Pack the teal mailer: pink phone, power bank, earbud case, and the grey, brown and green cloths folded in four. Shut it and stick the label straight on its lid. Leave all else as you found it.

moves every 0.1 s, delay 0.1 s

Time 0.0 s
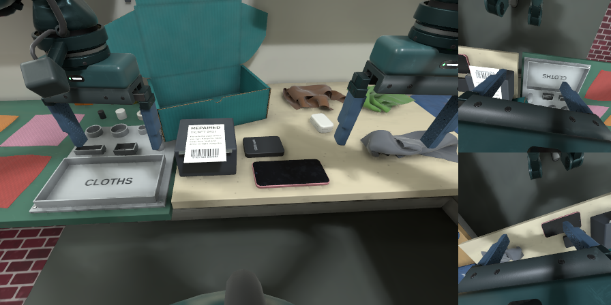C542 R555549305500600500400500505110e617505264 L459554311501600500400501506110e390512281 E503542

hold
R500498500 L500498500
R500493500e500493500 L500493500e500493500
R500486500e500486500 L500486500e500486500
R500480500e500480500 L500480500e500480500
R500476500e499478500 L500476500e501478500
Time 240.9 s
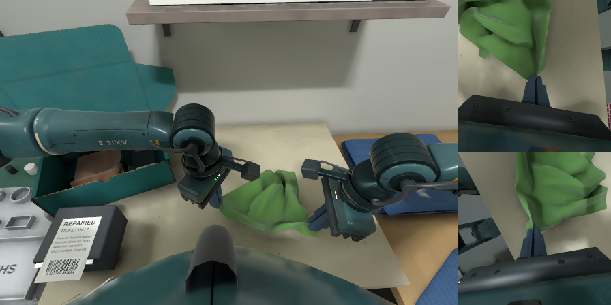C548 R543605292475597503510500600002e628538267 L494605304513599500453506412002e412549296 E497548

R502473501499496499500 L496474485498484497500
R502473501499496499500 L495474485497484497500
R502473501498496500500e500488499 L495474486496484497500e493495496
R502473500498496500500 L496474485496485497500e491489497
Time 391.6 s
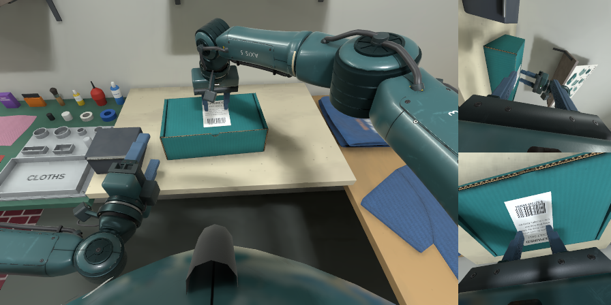C548 R491597379496596529401501485045e545534310 L460584325509500600500400500070e383562266 E497548

R497498516508502502500
R498499515507501502500
R498502514506500501500
R498504511505501500500
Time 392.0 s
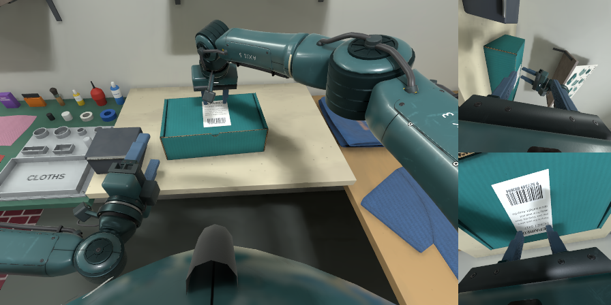C548 R490596385495592538401500487045e543535309 L460584325509500600500400500070e383562266 E497548

R499505507
hold
hold
hold
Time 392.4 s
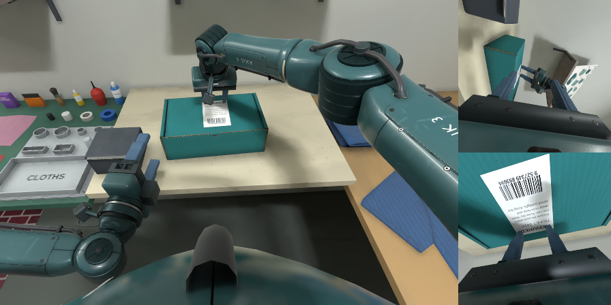C548 R490598387495591541401500488045e542536309 L460584325509500600500400500070e383562266 E497548

R500500500
hold
R500502500
R500504500
R500505500
R500506500
hold
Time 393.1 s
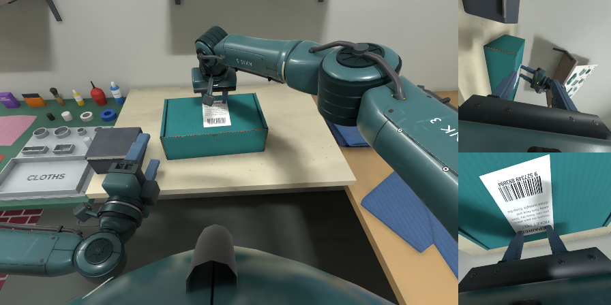C548 R490598387495591541401500488045e541537309 L460584325509500600500400500070e383562267 E497548

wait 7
R500505500
hold
hold
R500500499
R500497498
R501490495
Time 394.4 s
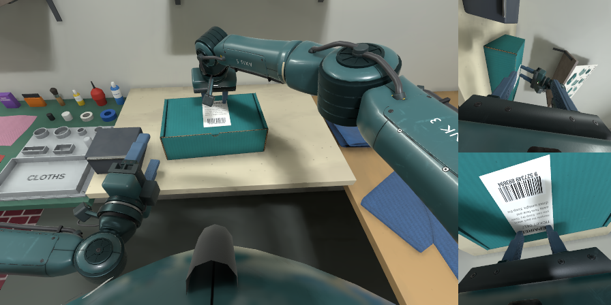C548 R490598387495591541401500488045e542536309 L460584325509500600500400500070e383562266 E497548

R504483491499500501534
R510481487
R516483482498502501500
R523486477497503501500
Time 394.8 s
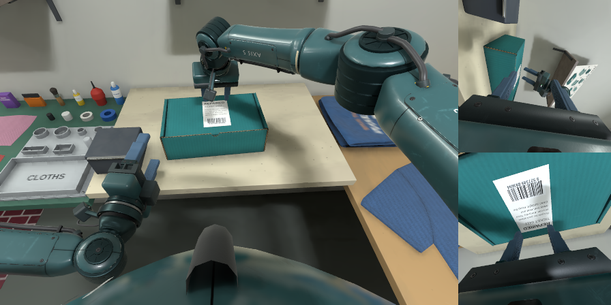C548 R493592382495592540401499488059e552530310 L460584325509500600500400500070e383562266 E497548

R527487474496504501500
R529489472495504501500
R528489472495504501500
R528489472496505501500
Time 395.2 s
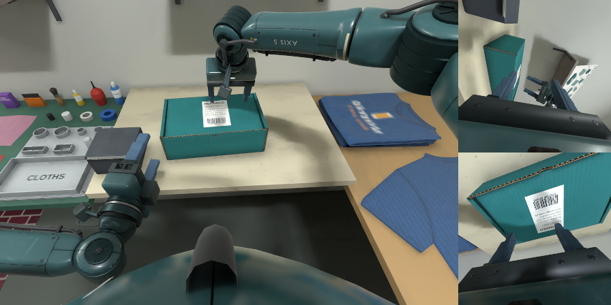C548 R504587371495594535400497494079e569523309 L460584325509500600500400500070e383562266 E497548

R528489471496505500500
R529489471495504500500
R528488472495504501500
R529489472496505501500
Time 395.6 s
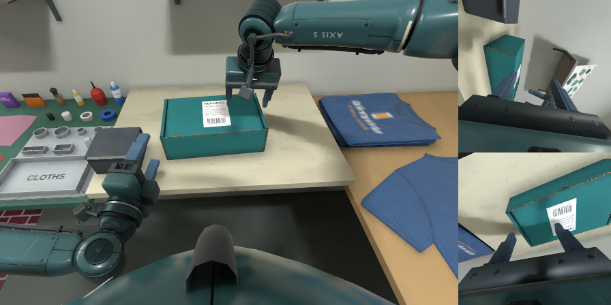C548 R515582360496595530400496500079e583519305 L460584325509500600500400500070e383562266 E497548

R528489472496505501500
R528489471495504501500
R528488472495504501500
R528489473496504500500e527491481
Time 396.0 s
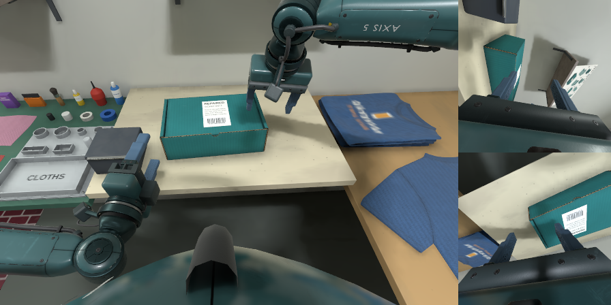C548 R527577348496597525400494507079e597517298 L460584325509500600500400500070e383562266 E497548

R526490475496504500500e524493482
R519492480497503500500
R512495488498502500500
R506498495
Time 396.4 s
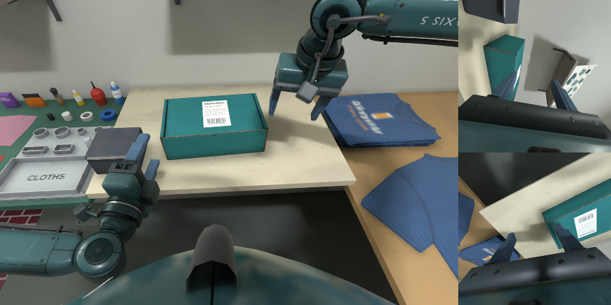C548 R536573339497598521401494512079e605515292 L460584325509500600500400500070e383562266 E497548

hold
R500500500
hold
hold
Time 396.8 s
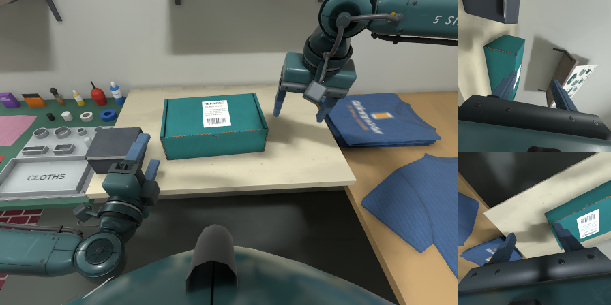C548 R537573338497598521401494513079e605515291 L460584325509500600500400500070e383562266 E497548

hold
hold
hold
hold
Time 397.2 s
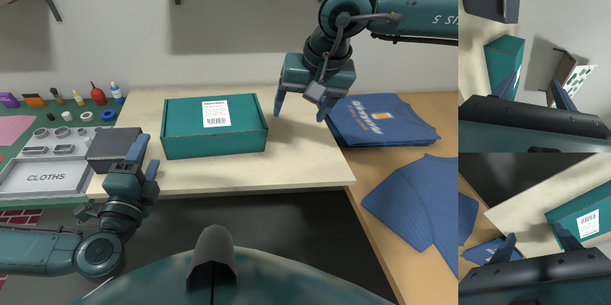C548 R537573338497598521401495513079e605515291 L460584325509500600500400500070e383562266 E497548

hold
hold
hold
hold
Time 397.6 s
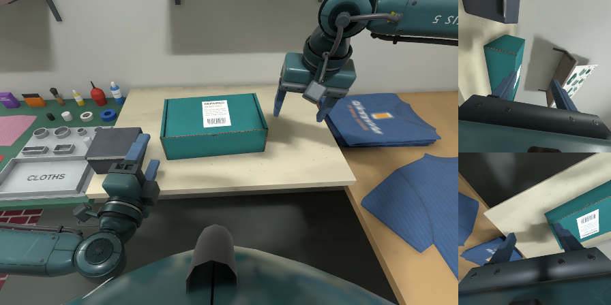C548 R537573338497598521401495513079e605515291 L460584325509500600500400500070e383562266 E497548

done
